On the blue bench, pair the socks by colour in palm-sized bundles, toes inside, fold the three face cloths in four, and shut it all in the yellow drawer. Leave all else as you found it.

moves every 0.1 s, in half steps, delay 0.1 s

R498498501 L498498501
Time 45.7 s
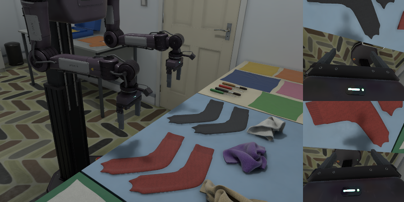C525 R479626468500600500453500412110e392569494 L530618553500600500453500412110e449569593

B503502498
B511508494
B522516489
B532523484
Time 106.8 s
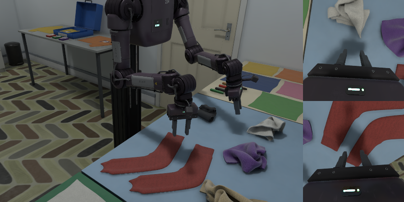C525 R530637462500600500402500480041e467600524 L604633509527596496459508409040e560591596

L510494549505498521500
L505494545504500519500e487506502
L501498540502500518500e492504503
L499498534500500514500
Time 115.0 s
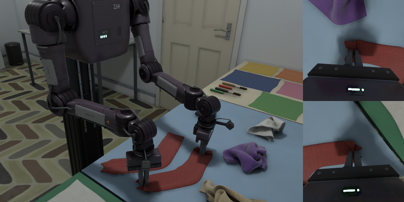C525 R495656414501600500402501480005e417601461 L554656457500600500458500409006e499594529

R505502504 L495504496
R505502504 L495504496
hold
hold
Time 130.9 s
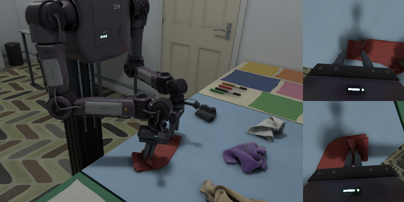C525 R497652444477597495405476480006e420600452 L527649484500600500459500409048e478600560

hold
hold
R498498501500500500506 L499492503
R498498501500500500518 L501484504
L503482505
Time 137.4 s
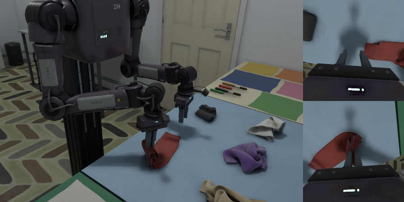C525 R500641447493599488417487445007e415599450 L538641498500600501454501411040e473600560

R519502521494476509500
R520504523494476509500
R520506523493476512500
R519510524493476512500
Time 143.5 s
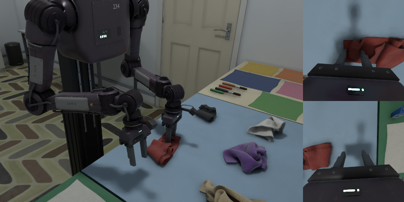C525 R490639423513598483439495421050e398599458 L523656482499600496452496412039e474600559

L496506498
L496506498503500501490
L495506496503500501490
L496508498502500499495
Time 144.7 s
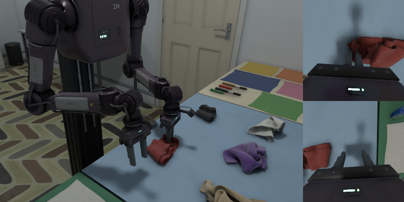C525 R490639424513598483439495421050e398599458 L522656478500600498452498412008e477600558

L492470491509500496500
L493464486508500494500
R497498499 L490464485509500496500
R489498491 L486466483509502496500
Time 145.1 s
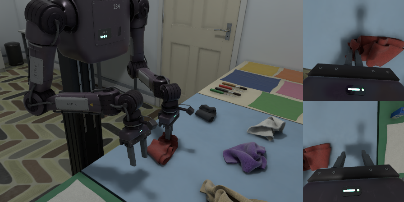C525 R490639423513598483439495421050e398599458 L520650476502600504453505412007e482601557

R480498477 L485470479508504494500
R469498465 L485474474508504494500
R463500457 L482476471509502496500
R466500460 L481480469509502496500
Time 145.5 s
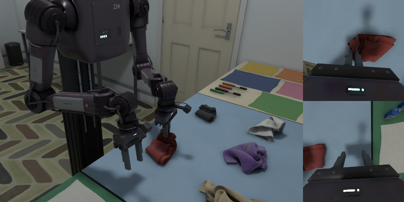C525 R485639417513598483439495421050e397599462 L517644471507599511451513414007e489600552

R475498471 L481488469511504495500
R488498486 L480496467513506494500
L480502467514508493500
R498500501 L481508469515508490500
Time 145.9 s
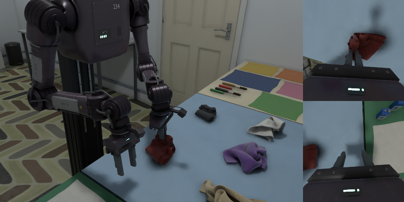C525 R481639412513598484439495421050e397599466 L513642463512597520449523417007e494599543

L482510471515508490500
L484512477512508492500
L488516482508508494500
L490522485508508494500
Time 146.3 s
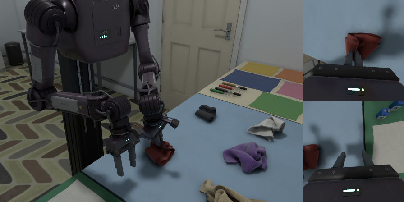C525 R481639411513598483439495421050e397599466 L509645457520594529446535424007e497596532

L490524490508506494500
L494514495
hold
hold
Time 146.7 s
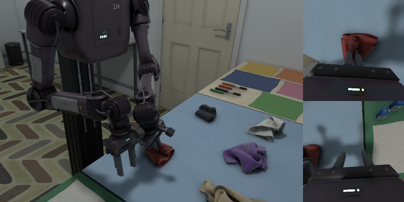C525 R481639411513598483439495421050e397599466 L508649454524591533444541428007e497594527

hold
L499500503500502500500
hold
hold
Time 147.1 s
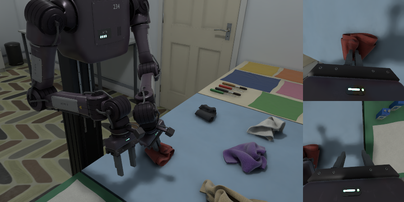C525 R481639412513598483439495421050e397599466 L508649454524591533444541428007e497594527

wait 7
L501498502500500500505
hold
L498498501500500500508
hold
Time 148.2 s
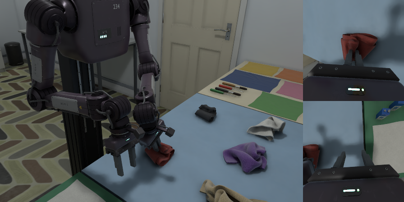C525 R481639412513598483439495421050e397599466 L508648454524591533444541428014e497594527

L498498501500500500507
L498498501
L497496499
hold
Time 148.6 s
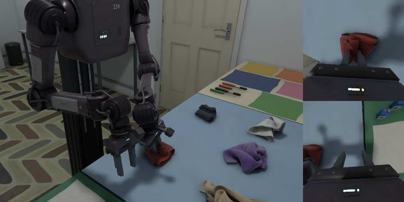C525 R481639411513598483439495421050e397599466 L508648454524591533444541428022e497594526

hold
Le511496498
hold
L500496500500500500504
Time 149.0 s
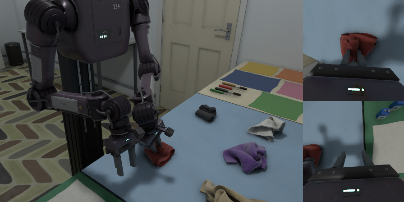C525 R481639412513598483439495421050e397599466 L507648453524591533444541428022e497593526

L493490493e504492485
L491480487497500499508e508492483
L499468491490500500500e511498502
L507462500484502501505
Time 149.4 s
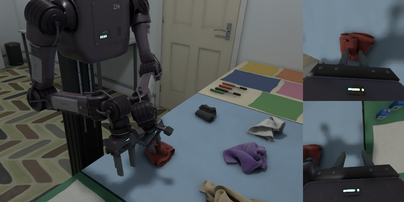C525 R481640411513598483439495421050e397599466 L506645451524592532444540427030e499592524

L514464507482502502500
L517470508484502501504
L523480509484502501500
L527488511482502502504
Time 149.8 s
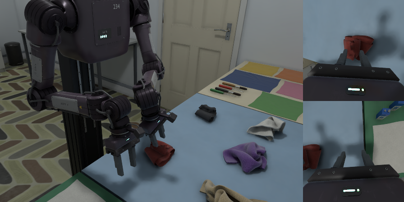C525 R481639412513598483439495421050e397599466 L510638452523595519442529424039e502594530

L532492519481502504500
L539492525481500504504
L545494530482500502500
L551496533482502502504
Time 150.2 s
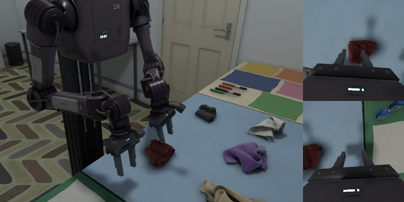C525 R481639412513598483439495421050e397599466 L518636456521598505441516421047e503596541

L556496537482502502500
L550498534484502501500
L528498520490502500500
L507498507
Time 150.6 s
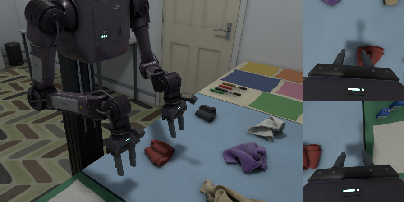C525 R481639412513598483439495421050e397599466 L529636463519598492440505421051e497599552

hold
L500500500
R502496506502504499497 L506500505
R510492522503514498500 L526498516
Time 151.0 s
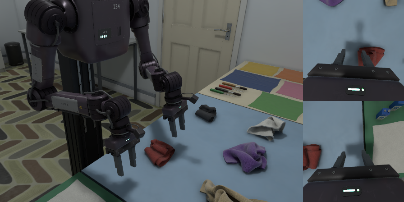C525 R481639412513598483438495422050e397599466 L529636463519598492439505421051e497599553

R520490537507526495500 L544496526497500499500
R524490542507530495500 L548496528494500499500
R523490545508528494497 L547496526
R522490543509528496500 L547496526497500499500
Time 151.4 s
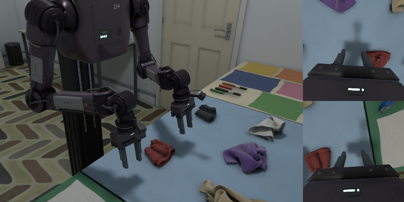C525 R486638419513598485424500435045e397599463 L539635468520598489439504421051e494599555

R525492544509530496500 L544498526497500499500
R525494544508530494500 L543498524496500498500
R524496542508528494497 L540496523496500498500
R525496544507528495500 L537496523
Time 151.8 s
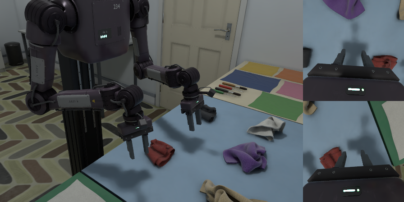C525 R491636429514598489412507454042e399599460 L549635474520597487439502421051e491600555

R525496544507530495500 L536498521497500499500
R527496542508530494500 L535498520496500498500
R528498544508528494500 L532498519496500498500
R528498549507528500500 L532498519
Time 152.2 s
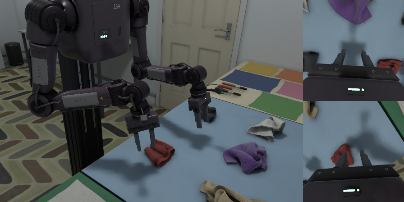C525 R497636438515599491404512476042e402599456 L557634478521597484439500421051e488600553

R532498551505530504497 L531498517
R536502553505530504500 L532498519
R537502557508530504500 L532498519
R539502561508530504500 L530498519
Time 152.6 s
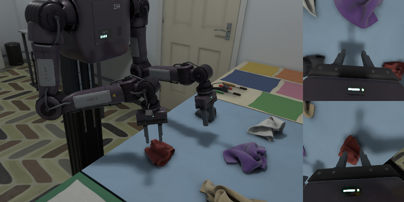C525 R505636449510599493401510499039e411600451 L565634482521597484439500421051e487600550

R539502561505530504500 L530498519
R537504557505528504500 L527498518
R532504551508528504500 L525498515
R528506544508530504500 L520498511
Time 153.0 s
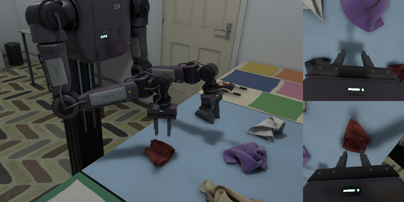C525 R514637462505600495403506522039e423599452 L571634486521597484439500421051e488600548

R523506537505530504500 L514498510
R514508527505530504500 L509498506
R507510517505526504500 L505498504
R501518509504514502500
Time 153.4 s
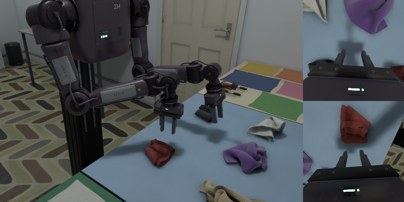C525 R518639470500600499410501545039e432598457 L575634488521597484439500421051e489600546

R499528506
R497542502
R498550501
R498556501
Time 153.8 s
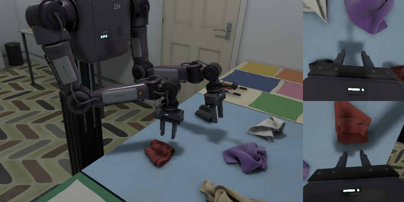C525 R519647471500600500412499548039e432598461 L575634488521596484439500421051e490600546

R496552501
R496530501
hold
hold
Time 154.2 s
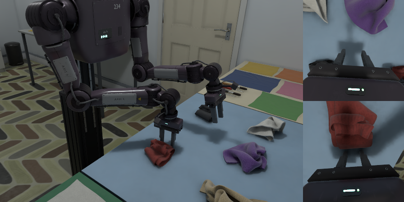C525 R518656471500600500412499548039e431598466 L575634488521597484439500421051e490600546

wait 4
R498498497
hold
R497498499 L496498498
hold
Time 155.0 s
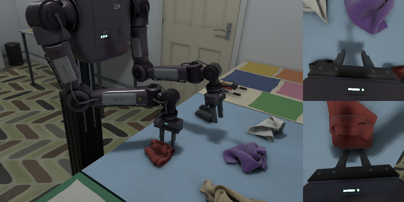C525 R518656471500600500412500548039e431598465 L575634488521597484439500421051e490600546

R494500495
R481500479
R467498467
R464498462
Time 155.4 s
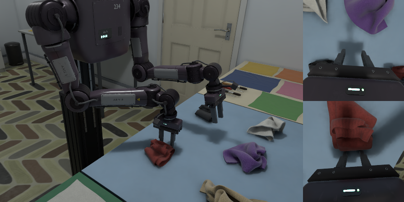C525 R517656469500600500412500548039e429599465 L575634488521597484439500421051e490600546

R464498462
R465500463
R467500462 L498498501
R464500462
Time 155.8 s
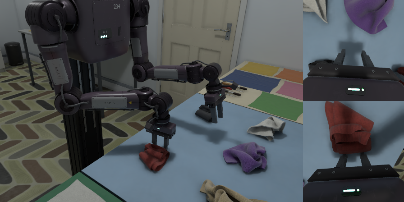C525 R509656460500600500412500548039e422600462 L575634488521597484439500421051e490600546

R464498462
R464500462
R467500462
R467500462
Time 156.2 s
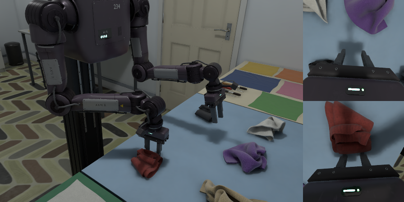C525 R502656452500600500412500548039e415601461 L575634488521597484439500421051e490600546

R465498463
R464498462
R464500462
R467500462
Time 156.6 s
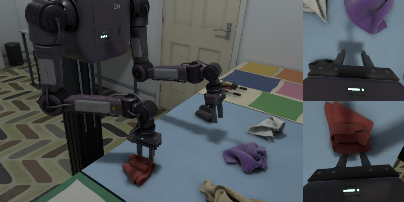C525 R495656443500600500412500548039e409600461 L575634488521597484439500421051e490600546

R470500467
R483498482
hold
hold
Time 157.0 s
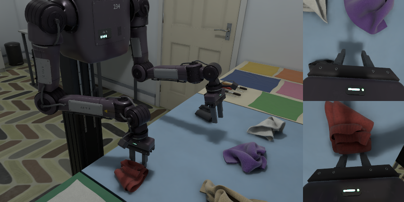C525 R489656436500600500412500548039e405600463 L575634488521597484439500421051e490600546

R498500501
hold
hold
R498500501
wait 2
R506492508
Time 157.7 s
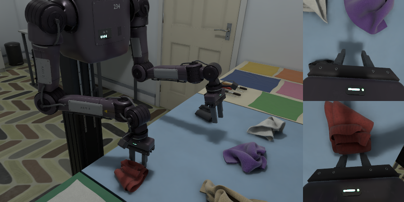C525 R489656436500600500412500548039e405600463 L575634488521596484439500421051e490600546

R515482514499498498500
R524462508495490496500
R530444499494480495500
R534434489494476492500
